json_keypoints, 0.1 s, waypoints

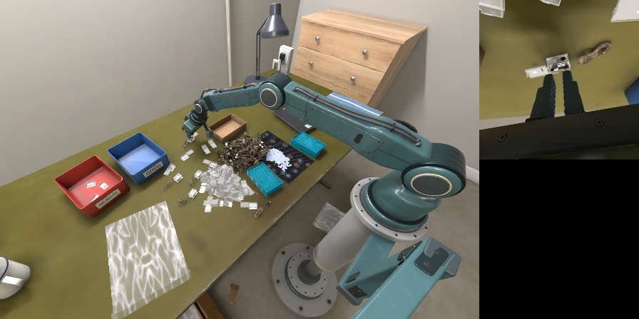R 735 166 776, 48 15 -87, -30 95 0, 12. Camera 78 448 1364, 49 -44 -75, -67 -75 0
{"arm": {"points": [677.8, 148.0, 880.1, 739.9, 150.9, 776.3, 730.5, 181.1, 776.3]}}

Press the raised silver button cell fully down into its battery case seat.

{"arm": {"points": [678.1, 150.3, 883.7, 739.9, 152.6, 779.6, 730.5, 182.9, 779.6]}}
